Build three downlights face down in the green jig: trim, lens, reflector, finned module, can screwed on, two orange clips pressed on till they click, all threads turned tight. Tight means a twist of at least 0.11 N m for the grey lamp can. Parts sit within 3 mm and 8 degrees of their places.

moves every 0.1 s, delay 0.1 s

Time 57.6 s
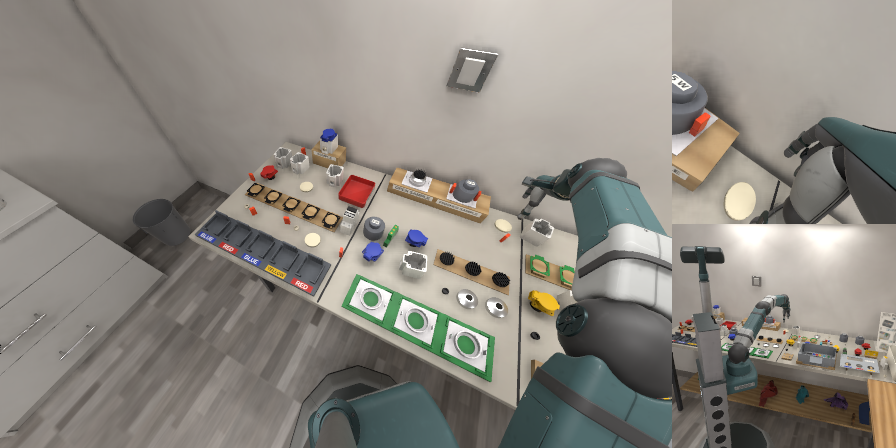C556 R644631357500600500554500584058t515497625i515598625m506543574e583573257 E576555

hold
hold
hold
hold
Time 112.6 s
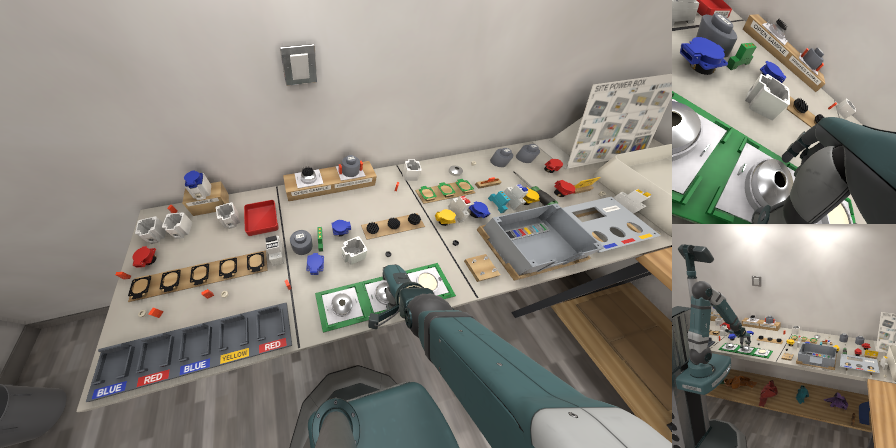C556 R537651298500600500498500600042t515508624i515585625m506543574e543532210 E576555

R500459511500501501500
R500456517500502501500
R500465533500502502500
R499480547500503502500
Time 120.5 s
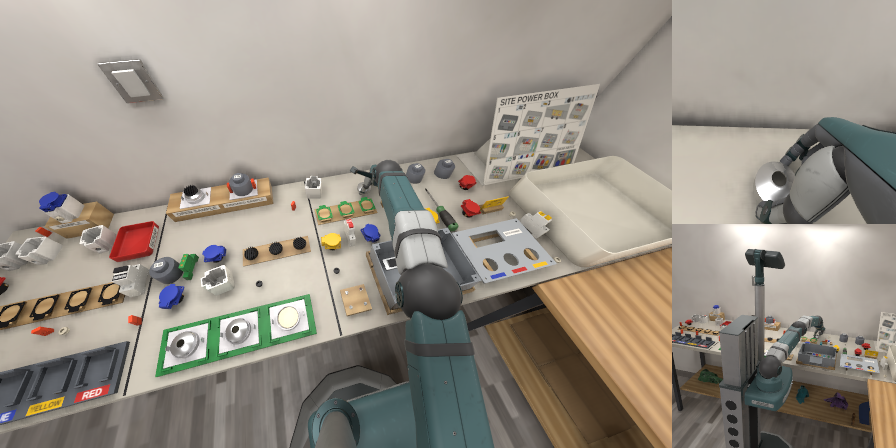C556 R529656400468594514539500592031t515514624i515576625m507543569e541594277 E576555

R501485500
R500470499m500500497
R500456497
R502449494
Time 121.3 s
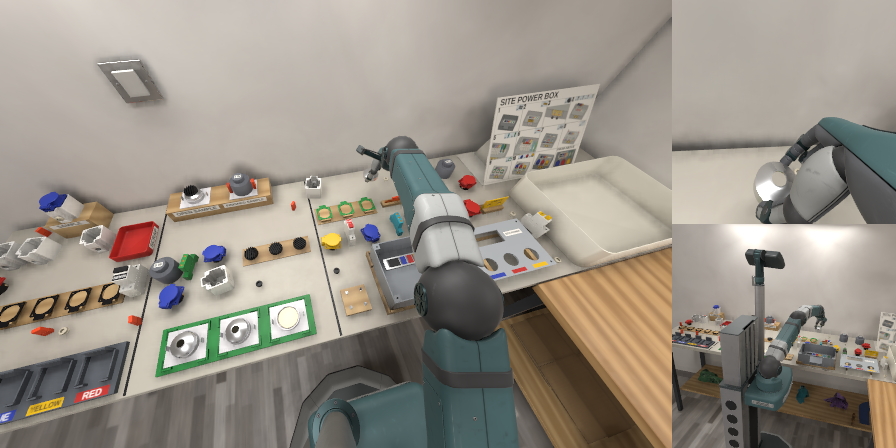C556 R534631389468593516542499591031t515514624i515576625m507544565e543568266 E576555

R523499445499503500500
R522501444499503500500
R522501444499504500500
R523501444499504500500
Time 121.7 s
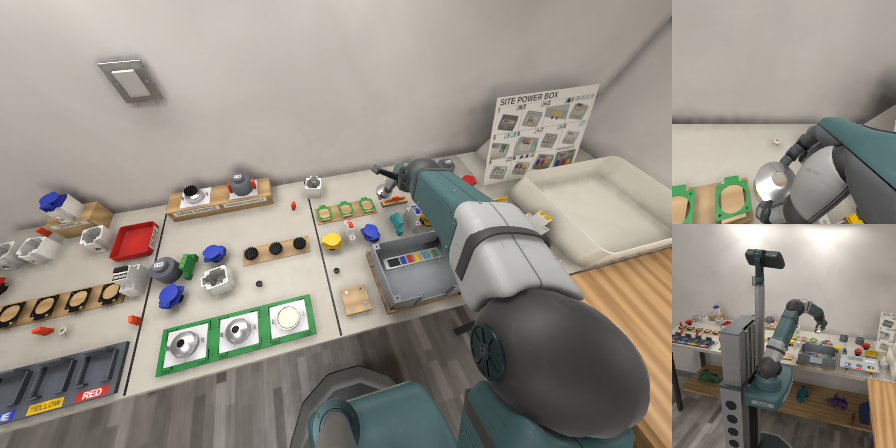C556 R542630369469593517546499589031t515514624i515576625m507544565e545553252 E576555

R523501444499504500500
R523501444499505500500
R523501444498505500500
R523501445498505500500
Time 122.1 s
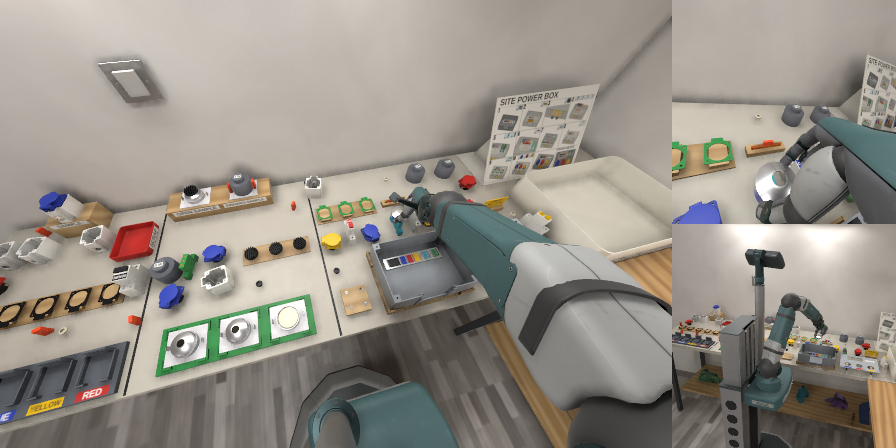C556 R551630346470593519552499586031t515514624i515576625m507544565e547541235 E576555

R523501445499506500500
R523500444499507500500
R524500445499507500500
R523501446499507500500
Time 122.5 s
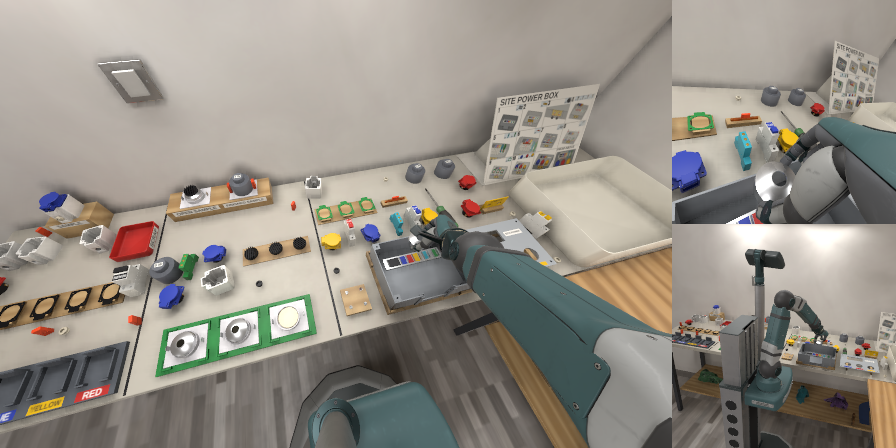C556 R560630324471593522559499581031t515514624i515576625m507544565e547534217 E576555

R520501454499507500500
R516501464499505500500
R511500479499503500500
R506500491
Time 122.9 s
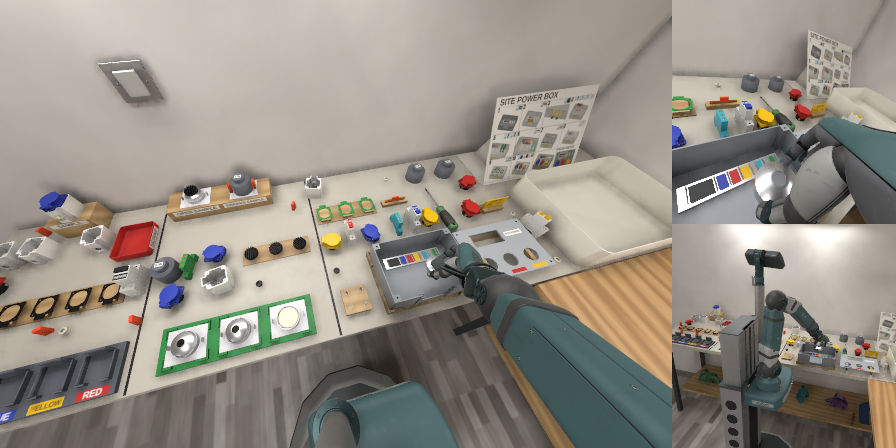C556 R567631307473593524566499575031t515514624i515576625m507544565e545531202 E576555

R503500499499500500500
hold
hold
hold
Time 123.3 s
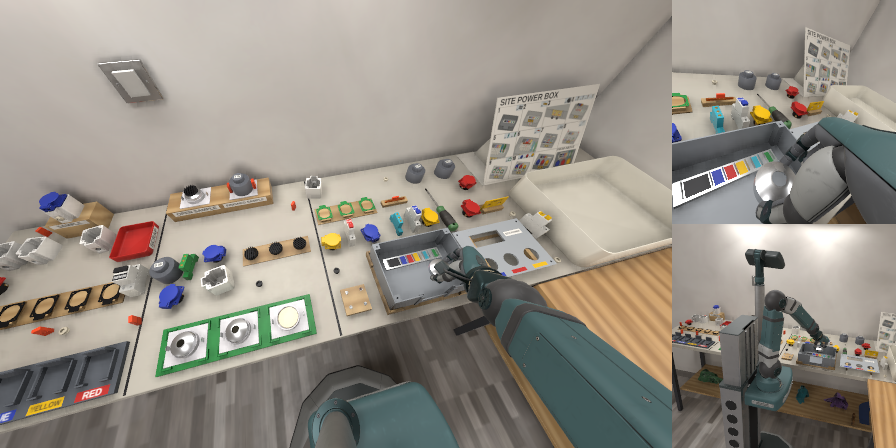C556 R568631306474594523566500575031t515514624i515576625m507544565e545531201 E576555

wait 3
B499500500
B494500500
B484500500
R499499499 B473500500
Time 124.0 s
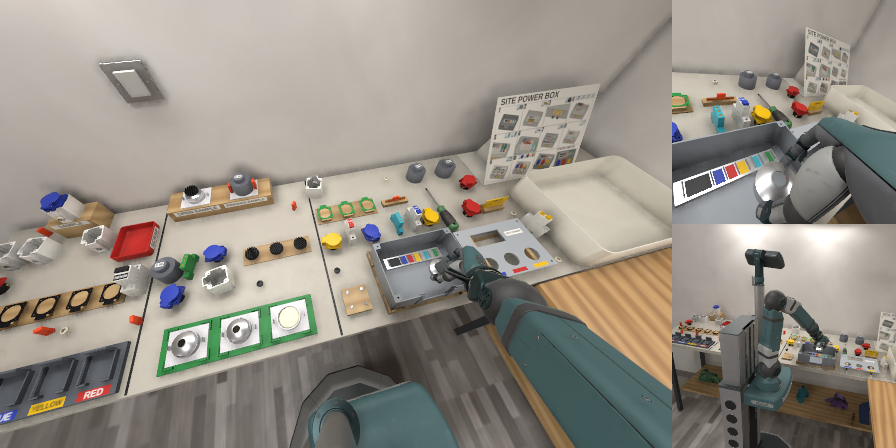C556 R568631306474594523566500575031t515514624i515576625m507544565e545531201 E576555

B462500500
B453500499
B445500499
B439500499
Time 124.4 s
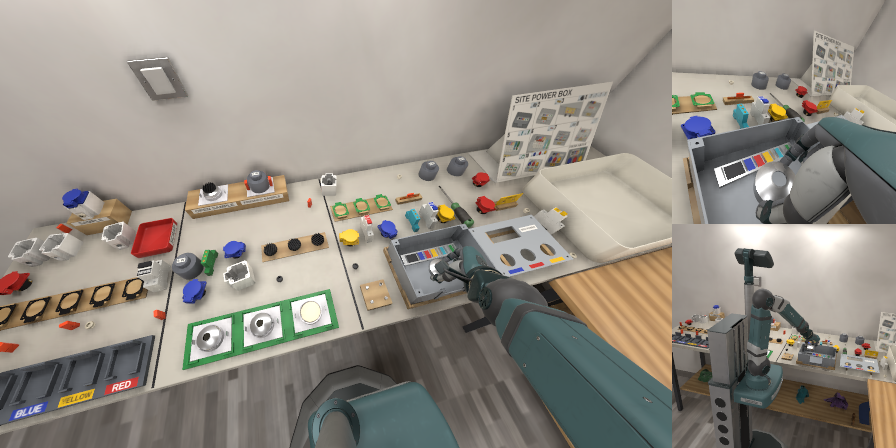C556 R568630306474594523566500575031t515514624i515576625m507544565e548531201 E576555

B434500500
B430500499
B428500499
B427500499
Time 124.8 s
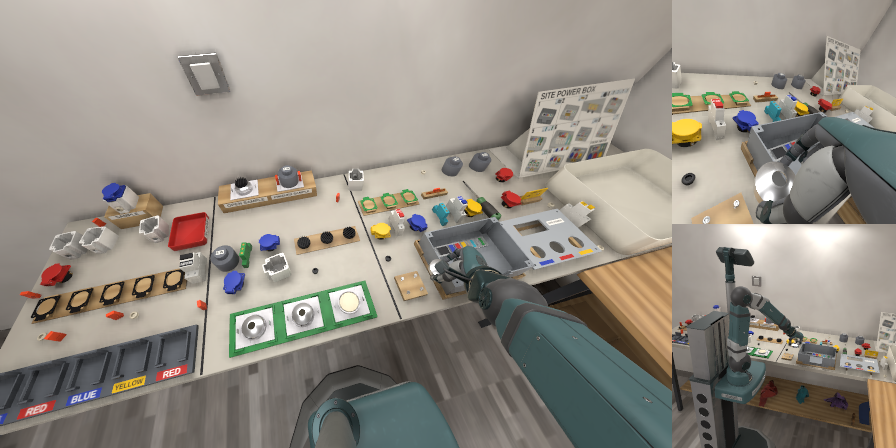C556 R568630306474594523566500575031t515514624i515576625m507544565e549531202 E576555

B429500500
B433500500
B438500499
B444500499
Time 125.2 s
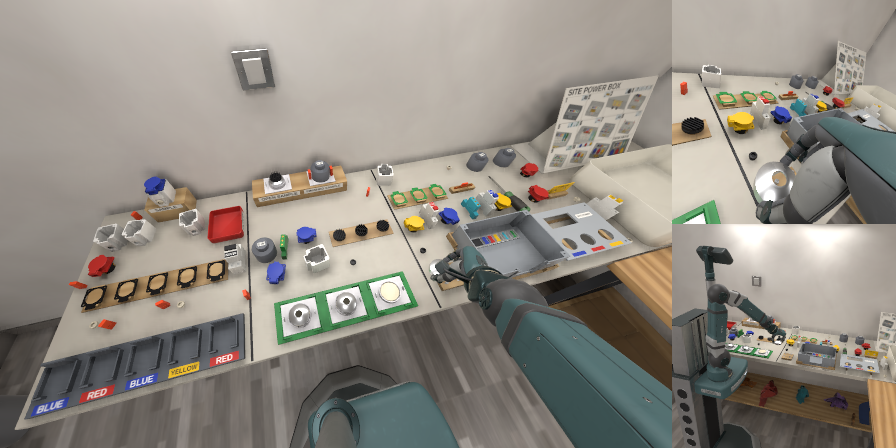C556 R568630306474594523566500575031t515514624i515576625m507544565e548531201 E576555

B451500499
B460500500
B470500500
B481500500
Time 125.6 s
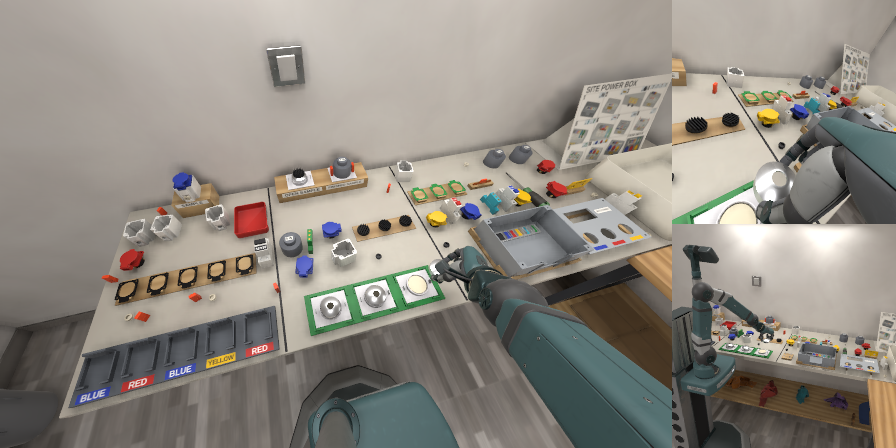C556 R569630306474594523566500575031t515514624i515576625m507544565e545531201 E576555

B491500500
hold
hold
hold
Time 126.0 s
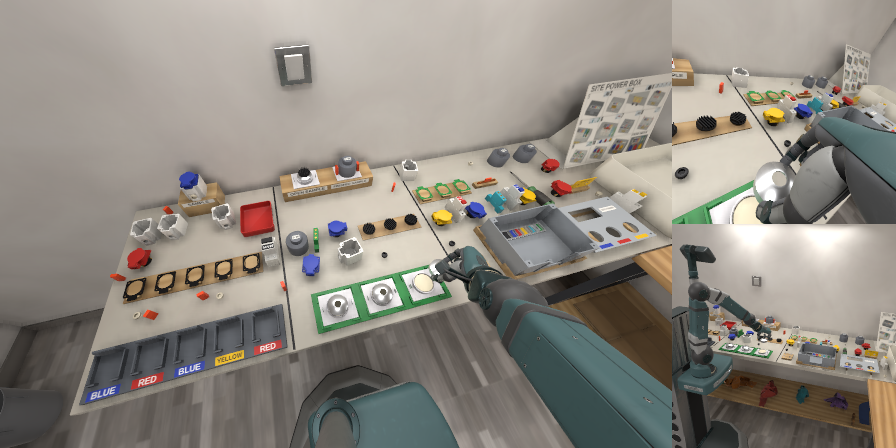C556 R568630306474594523566500575031t515514624i515576625m507544565e545531201 E576555

hold
R495514499500499500500
R491527498500498500500
R491534499500498500500
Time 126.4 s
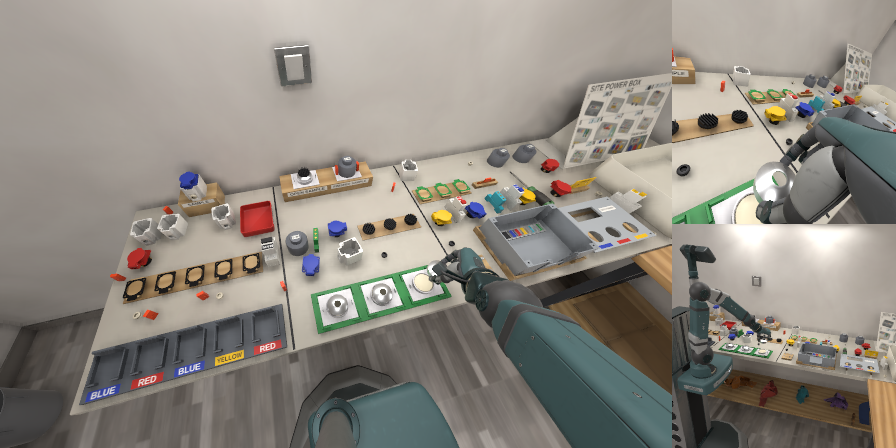C556 R567634305474594523565500576031t515514624i515576625m507544565e545531202 E576555

R494532499
R497528499
R498523500
R499517500
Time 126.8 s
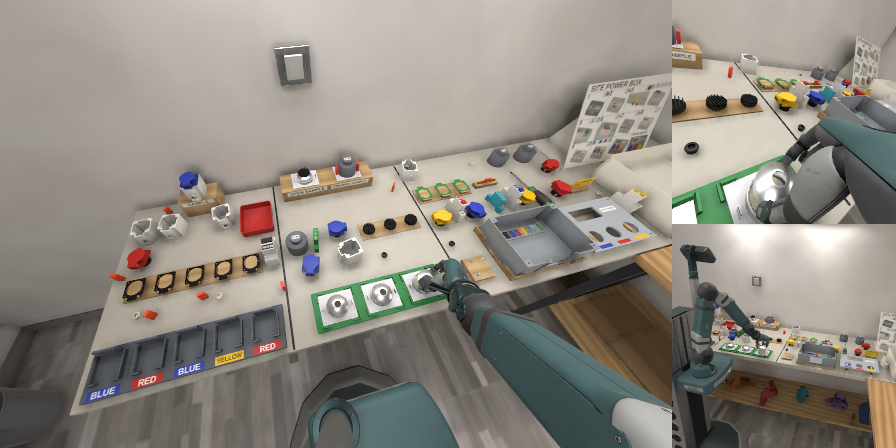C556 R565646305473594523564500577031t515514624i515576625m507544565e548533211 E576555

R500513499
hold
R500502500
hold
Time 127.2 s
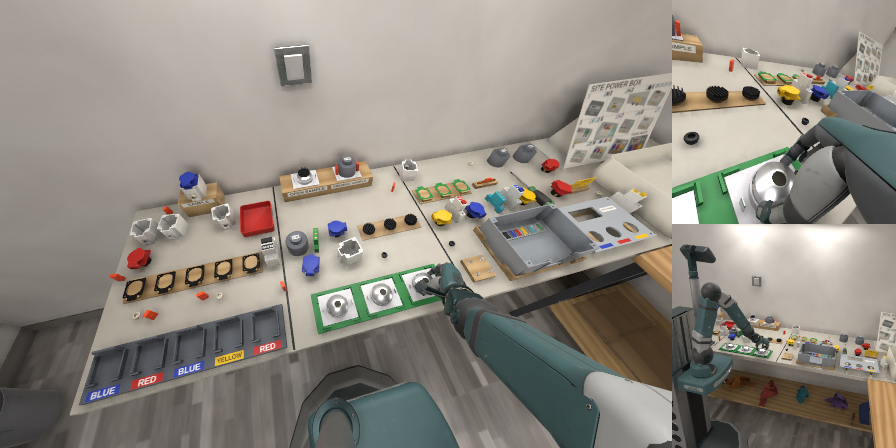C556 R565651305473594523564500577031t515514624i515576625m507544565e549534216 E576555

hold
Rt500505500i501494500
Rt500502500i500498500
Rt500499500i500501500
Rt500497500i500503500
Rt500495500i500505500
Rt500493500i500508500m500499504
Rt500496500m500500506
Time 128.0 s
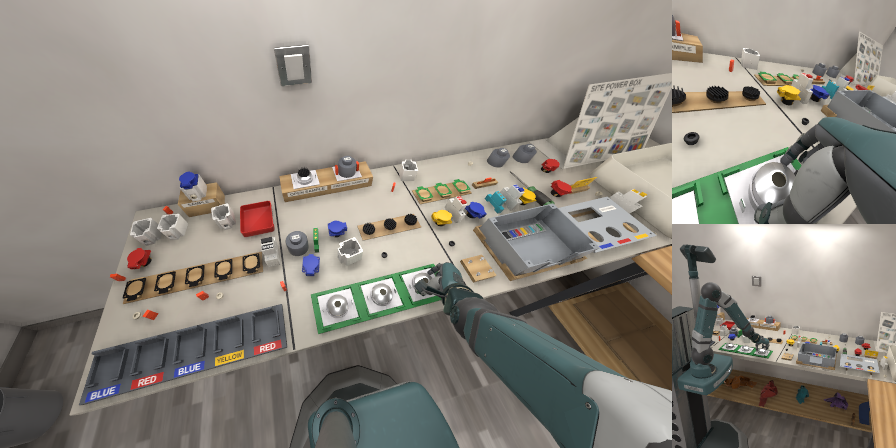C556 R565651305473594523564500577037t515510624i515581625m507544565e549534216 E576555

Rt500499500i500504500m500499507
Rm500500506
hold
hold
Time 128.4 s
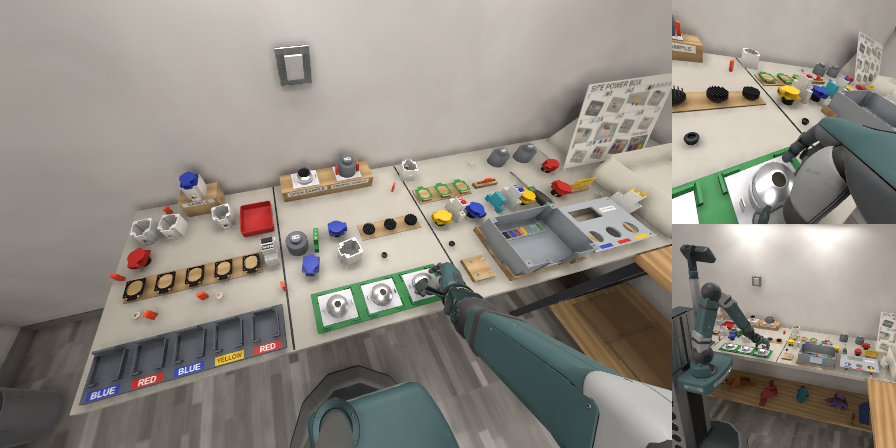C556 R565651305473594523564500577042t515508624i515586625m507543573e549534216 E576555

R500486500
R499471501500499499500t500505500i500496500
R494459507498495497500
R488457516496490495500i500496500
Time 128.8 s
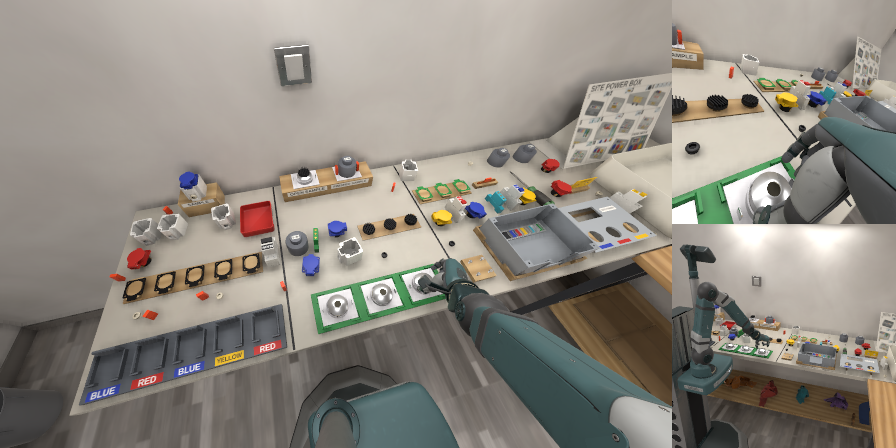C556 R565643305473594522563500577039t515510624i515584626m507543574e548533211 E576555

R481466527495485494500i501498500
R475480534496483493500t501506500i501494500m500500498
R470492540496482493500t500501500i500498500m499500500
R468497542497481493500t500505500i500494500m500500498
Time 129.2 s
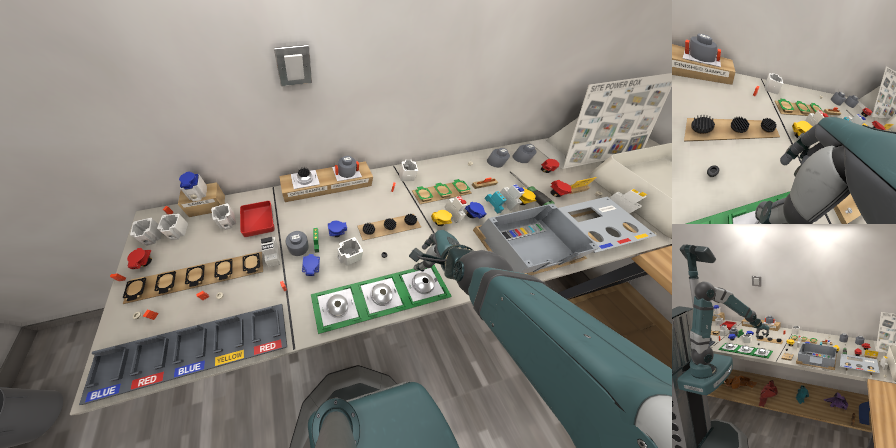C556 R557631316479597511546500589031t515515624i515579626m506544573e546532209 E576555

R466499542497481493500t500498500i500502500m500500502
R465500542498481492500i500502500
R465500544499481492500
R465502544500482492500
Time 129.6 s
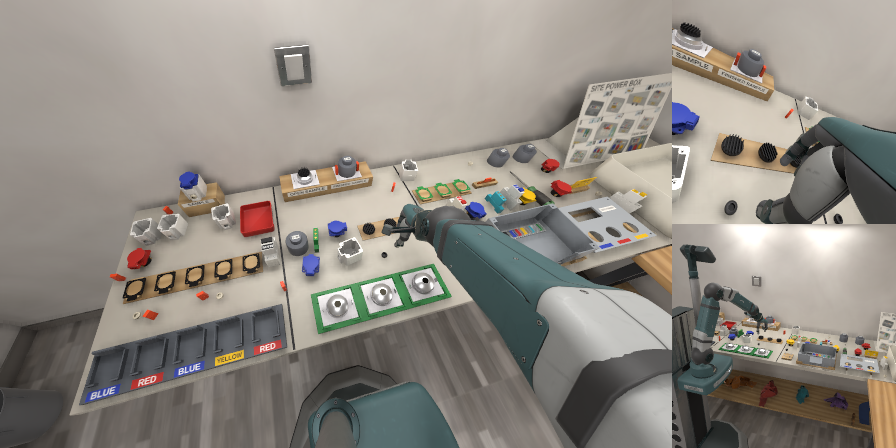C556 R544631333488599502520501598032t515514624i515579626m506543574e545536224 E576555

R465509543500483492500
R468517539500484493500
R477523527500489495500
R488524513501494497500
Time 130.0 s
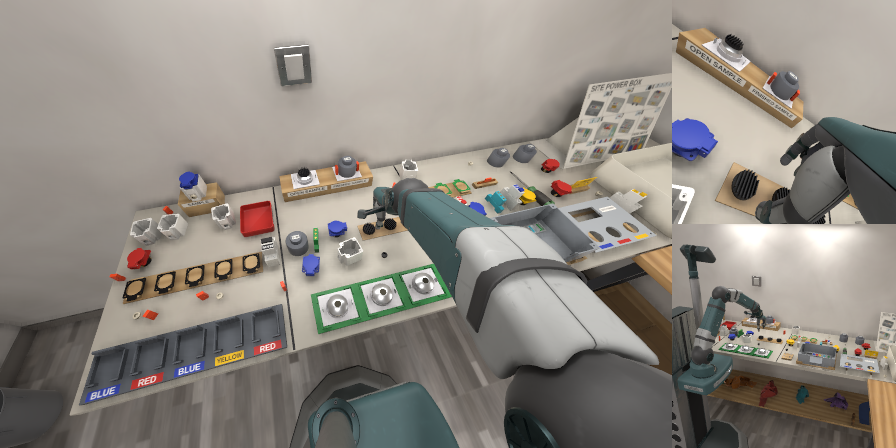C556 R531636349499600499497501600033t515514624i515580626m506544575e542544240 E576555

R496516503
R498507500
hold
hold
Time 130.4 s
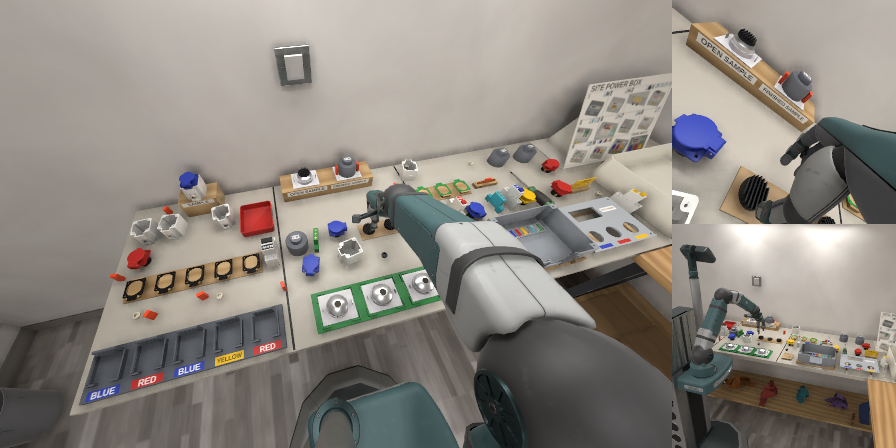C556 R530641351500600500493500600033t515514624i515580626m506544575e540547245 E576555

R500501499
R500504499
R500514499
R501523499
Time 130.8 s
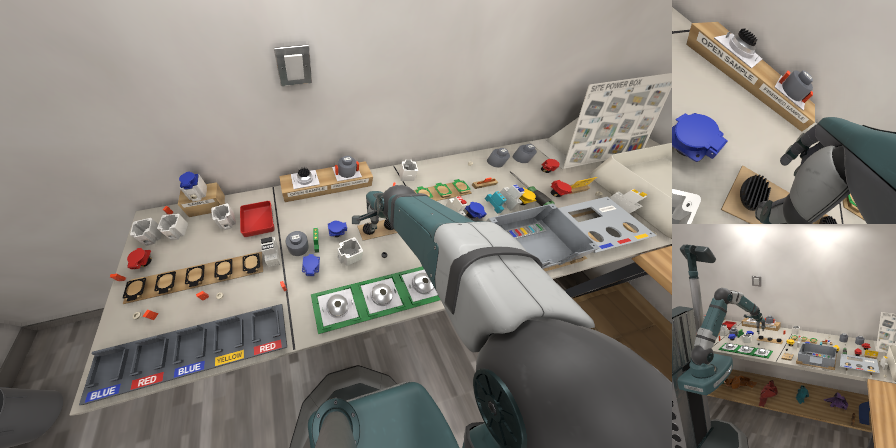C556 R529643351500600500493500600033t515514624i515580626m506544575e540548246 E576555

R501526499
R500522499
R500516500
R500511500
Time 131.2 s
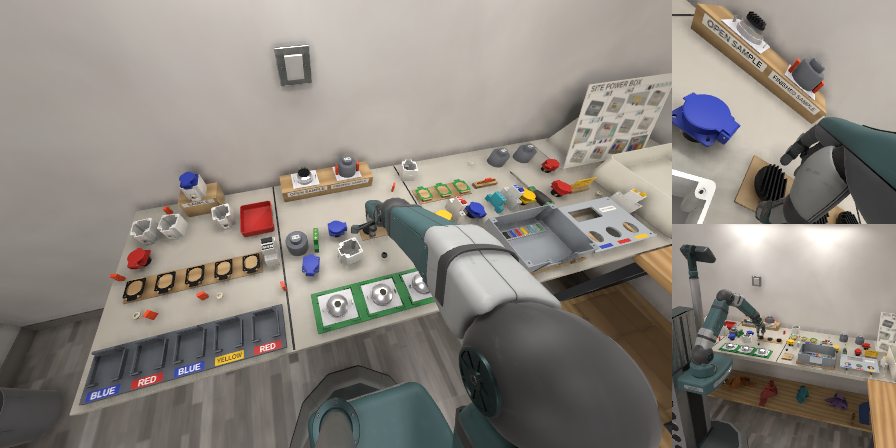C556 R530652351500600500493500600033t515514624i515580626m506544575e540550249 E576555

R500506500
hold
hold
Rt500505500i500495500
hold
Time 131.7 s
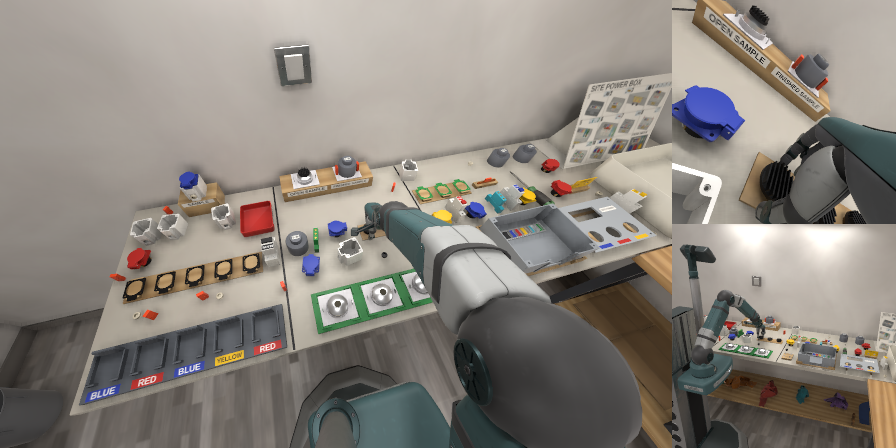C556 R530654351500600500493500600033t515514624i515580626m506544575e540551250 E576555

Rt500505500i500495500
Rt500504500i500494500
Rt500504500
Rt500504500i500497500
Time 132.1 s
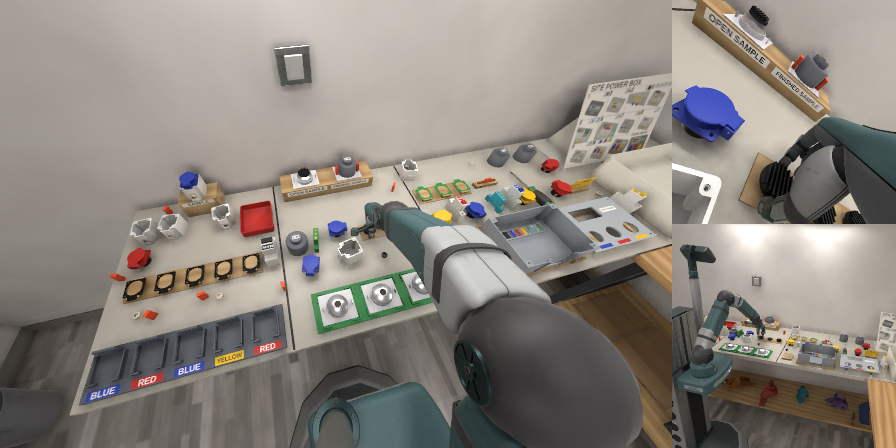C556 R530654351500600500493500600025t515519624i515574626m506544575e540551250 E576555

Rt500503499i500497499m500500499
Rt501506499i501493499m500500497
Rt501507499i501492498
Rt501508499i501491499m500500497
Rt500508499m500500497
Rm500500497
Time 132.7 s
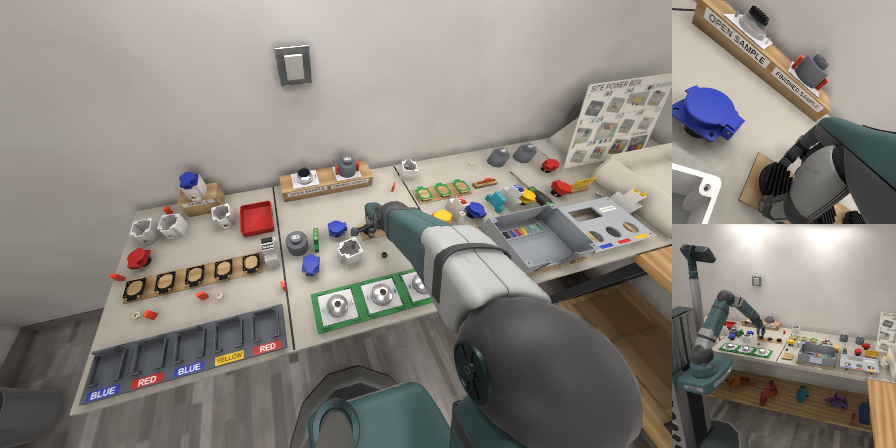C556 R530654351500600500493500600023t515520624i515572625m506544571e540551250 E576555

Rm500500497
R500498500
R500487500m500500497
R500473499
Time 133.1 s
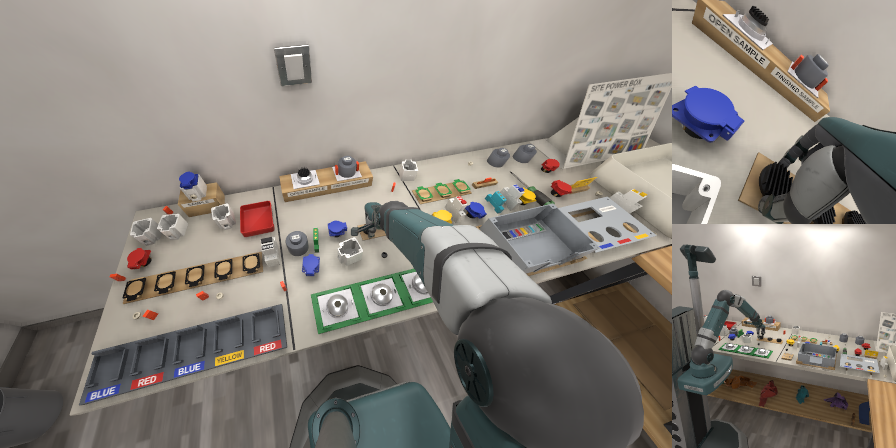C556 R530654351500600500493500600023t515520624i515572626m506544568e540551250 E576555

R502458497m500500497
R505451493500501500500
R515457480500503500500m500501497
R525470466500505500500
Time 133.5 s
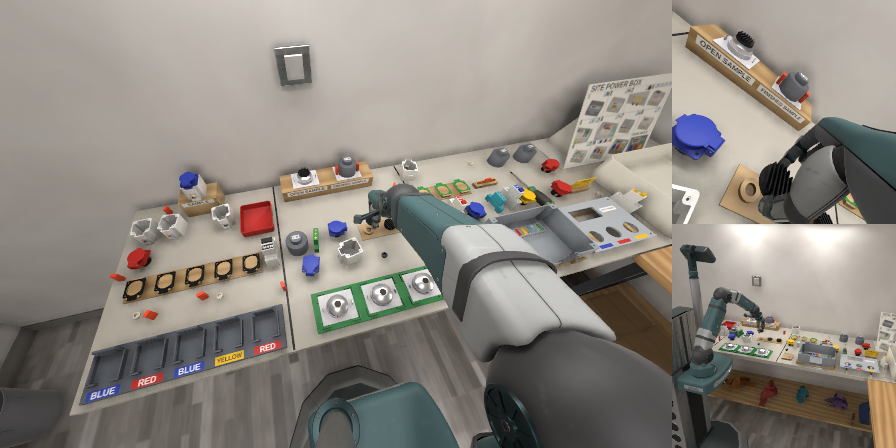C556 R531637349500600501494499600023t515520624i515572626m506544565e541546243 E576555

R532484457499506500500
R535494454499507500500
R537500453499508500500
R537501452500508500500
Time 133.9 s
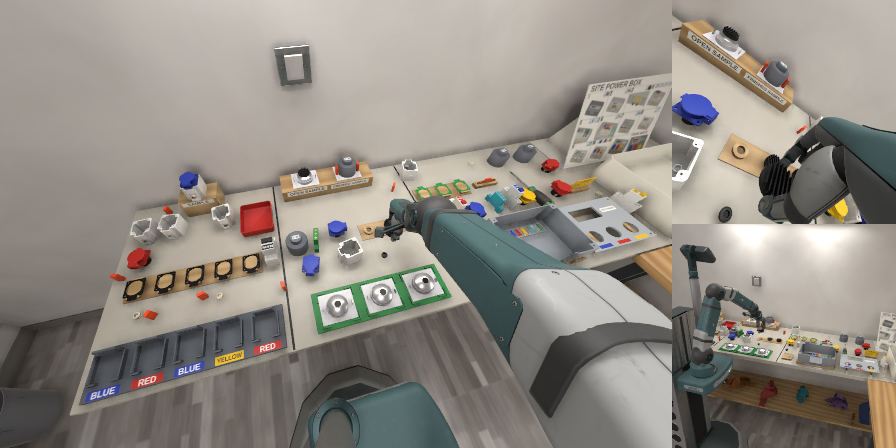C556 R544631332500600500503500600023t515520624i515572626m506545563e544537227 E576555

R537502452499509500500
R537505454499509500500
R534514458499509500500
R528524465499507499500
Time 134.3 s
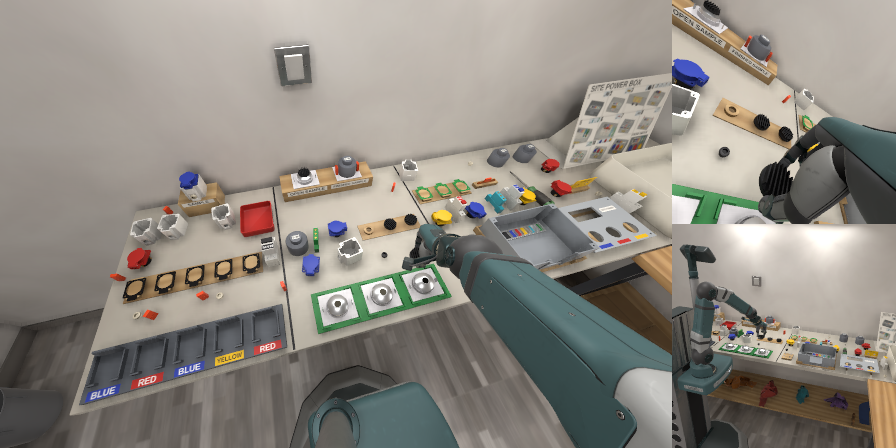C556 R558632313500600501516499599023t515520624i515572626m506545563e546533212 E576555

R519528478499505499500
R510526489
R505516496500501500500
hold
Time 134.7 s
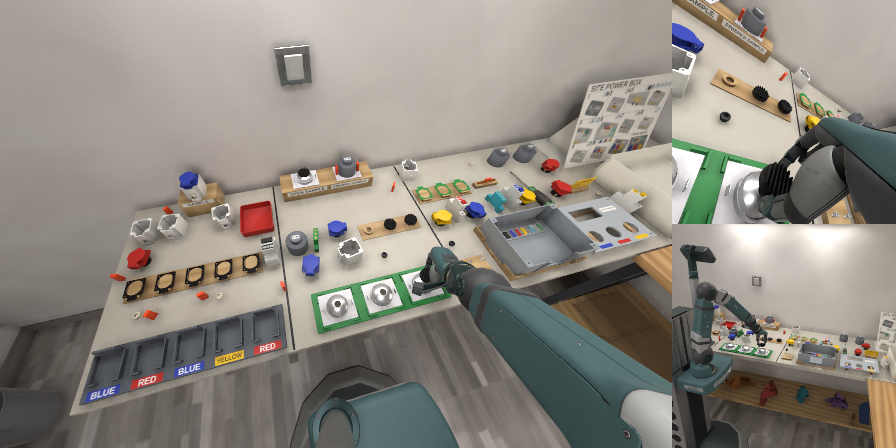C556 R564643305500600500522500598023t515520624i515572626m506545563e547532210 E576555

hold
hold
R501505500
R501510500500500500500
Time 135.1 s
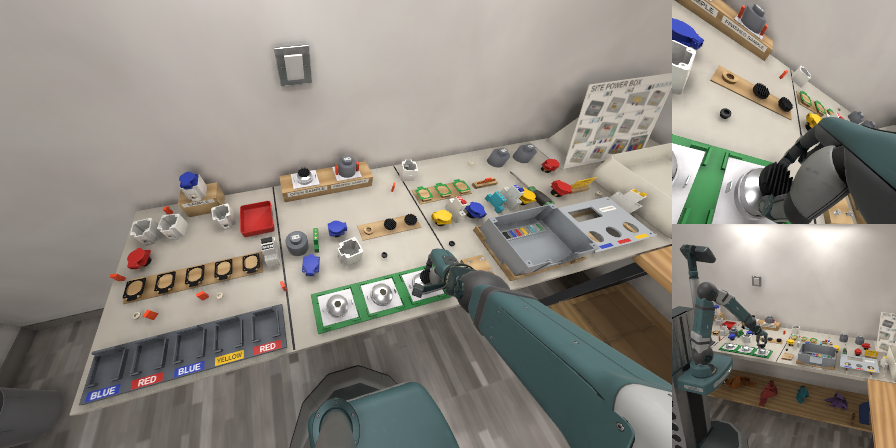C556 R564643305500600500522500598023t515520624i515572626m506545563e547533211 E576555

R500512500
R500509500
hold
hold
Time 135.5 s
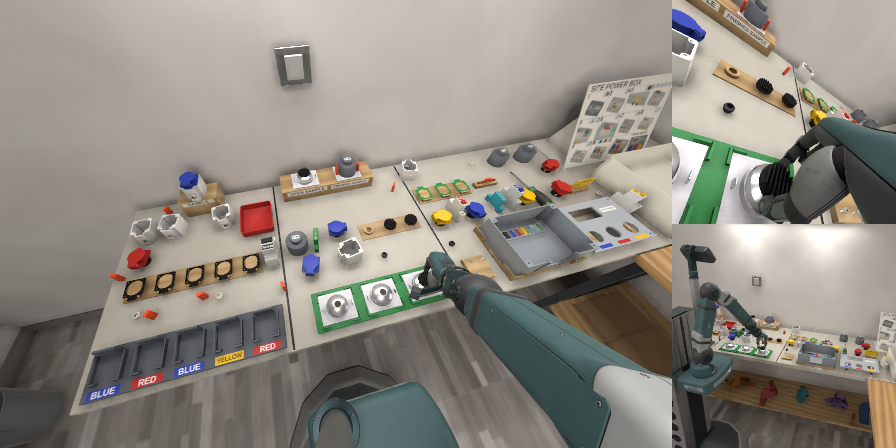C556 R565647305500600500522500598023t515520624i515572626m506545563e548533214 E576555

hold
Rt500504499i500496499
Rt500499500i500499500
Rt500498500i500502500
Rt500496500i500504500
Rt500493500i500509500m500499503
Rt500494500m500500506
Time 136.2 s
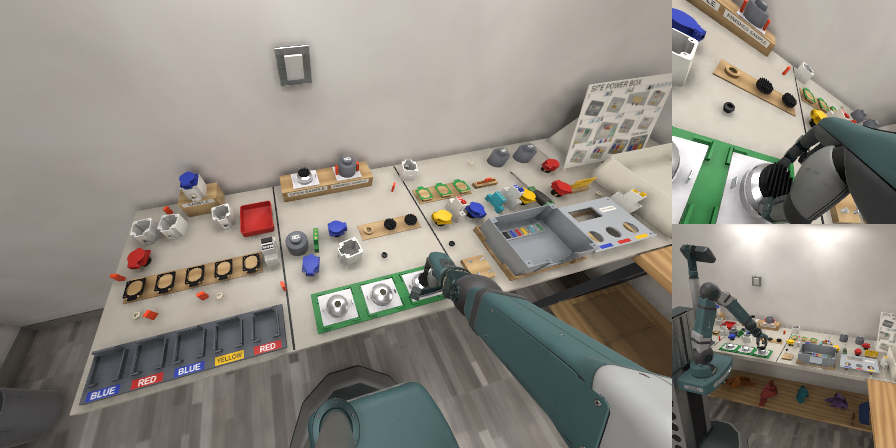C556 R565647305500600500522500598027t515517624i515574626m506545563e548533215 E576555

Rt500498500i500504500m500500506
Rm500500506
Rm500500505
Rm500499505
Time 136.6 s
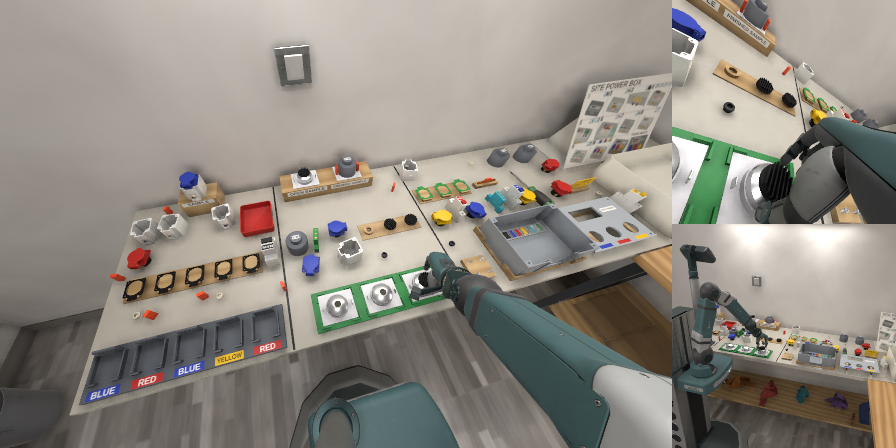C556 R565647305500600500522500598035t515513624i515581626m506544569e548533215 E576555

hold
hold
R500487500
R500473502
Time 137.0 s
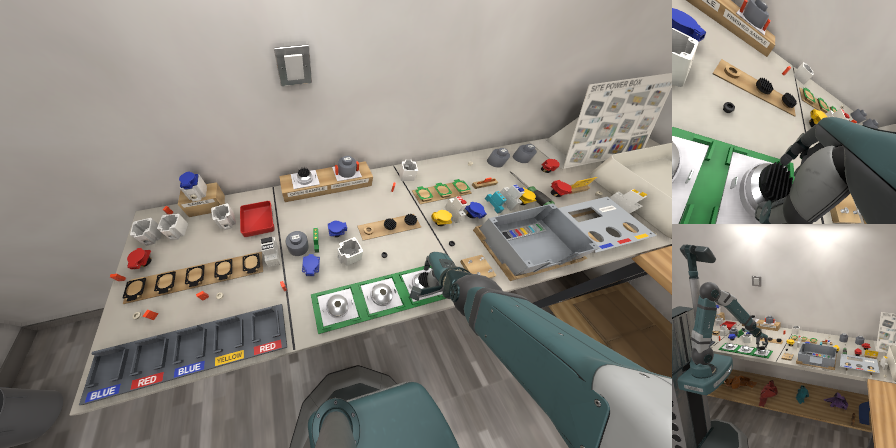C556 R565647305500600500522500598034t515513624i515581626m506543574e548533215 E576555

R496462512500498500500
R492462525500497500500
R487474540500495500500
R484488549500494500500
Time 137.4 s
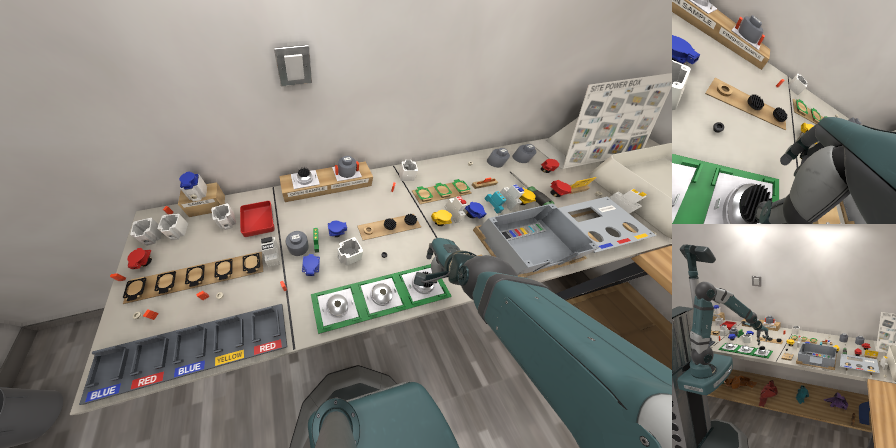C556 R563634310500600500520500598034t515513624i515580626m506543574e546532210 E576555

R482497555500494500500
R482500556500495500500
R482500555501495500500
R481502555501495500500
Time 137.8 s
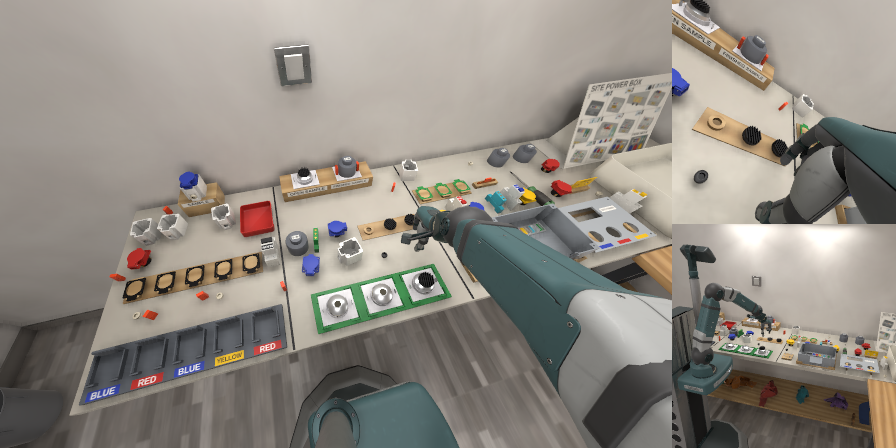C556 R556631334500600499511501599034t515513624i515580626m506543574e547538230 E576555

R482509552501496500500
R484518546501497500500
R489524531
R494525515501499500500
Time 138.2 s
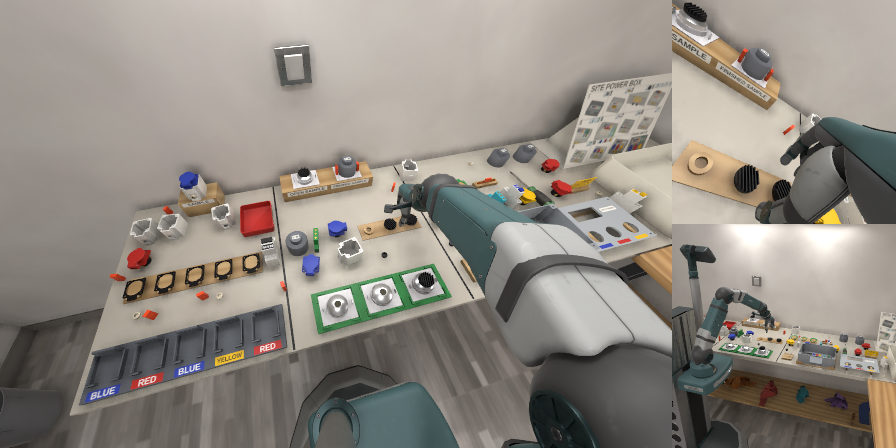C556 R549636354500600499505501600034t515513624i515581626m506543574e546548246 E576555

R498516504
hold
hold
hold
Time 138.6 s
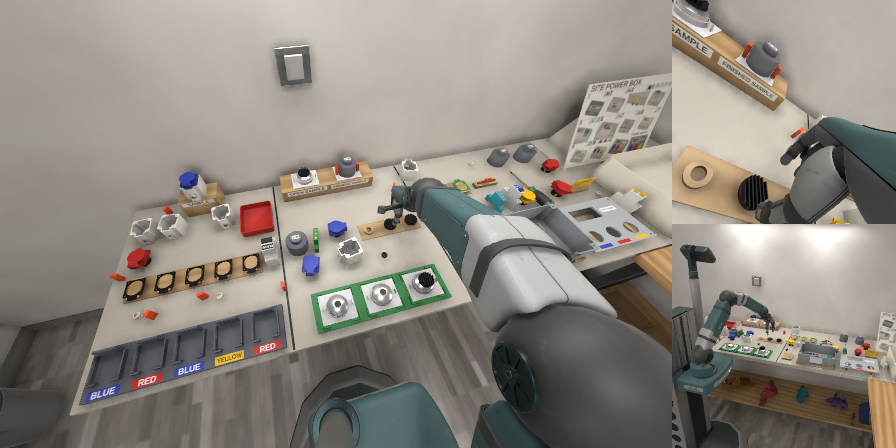C556 R548641356500600500505500600034t515513624i515580626m506543574e546549248 E576555

R500501499
R500504498
R499514498
R500523499
